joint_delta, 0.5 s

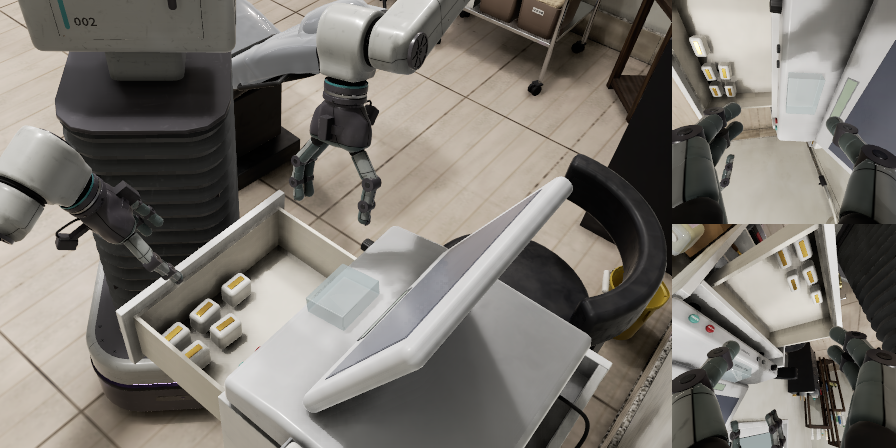R joints 77 29 -80 90 -83 69 33, 472 62 960, -15 50 -85, -93 -37 -6, 100, tips 0 -59 146, 12 58 147, -12 58 147. L joints -12 107 17 124 -88 61 85, 461 315 1041, 35 -8 -93, 68 70 20, 94, tips 0 57 146, 12 -55 147, -12 -55 147. Torso joints 273. Camera 1142 204 1724, -68 12 -73, 10 99 7

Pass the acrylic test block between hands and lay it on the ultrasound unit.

done
